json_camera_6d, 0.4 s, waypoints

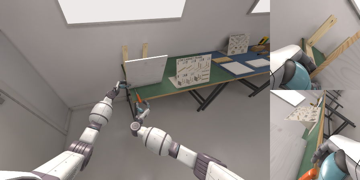R 56 118 895, -29 -67 68, 95 -9 31, 44, tips 21 26 153, 34 91 155, 9 90 154. L -66 -60 997, 88 -12 45, 42 66 -63, 12, tips 22 -42 153, 33 -74 154, 9 -75 154. Base. Head 2 46. Camera 1536, 0 -70 -72
{"right": {"position": [0.056, 0.118, 0.895], "rotation": [0.152, -0.735, -0.661, 0.946, -0.086, 0.314], "gripper": 0.044, "thumb": [0.021, 0.026, 0.153], "index": [0.034, 0.091, 0.155], "middle": [0.009, 0.090, 0.154]}, "left": {"position": [-0.066, -0.060, 0.997], "rotation": [0.218, -0.745, -0.630, 0.417, 0.655, -0.630], "gripper": 0.012, "thumb": [0.022, -0.042, 0.153], "index": [0.033, -0.074, 0.154], "middle": [0.009, -0.075, 0.154]}, "base": [0.000, 0.000, 0.000], "head": [0.036, 0.802]}

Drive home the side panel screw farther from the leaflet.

{"right": {"position": [0.051, 0.110, 0.902], "rotation": [-0.264, -0.620, -0.739, 0.920, -0.391, 0.000], "gripper": 0.044, "thumb": [0.021, 0.026, 0.153], "index": [0.034, 0.091, 0.155], "middle": [0.009, 0.090, 0.154]}, "left": {"position": [-0.065, -0.060, 0.997], "rotation": [0.218, -0.745, -0.630, 0.415, 0.655, -0.631], "gripper": 0.000, "thumb": [0.025, -0.066, 0.144], "index": [0.031, -0.057, 0.148], "middle": [0.008, -0.059, 0.146]}, "base": [0.000, 0.000, 0.000], "head": [0.037, 0.802]}
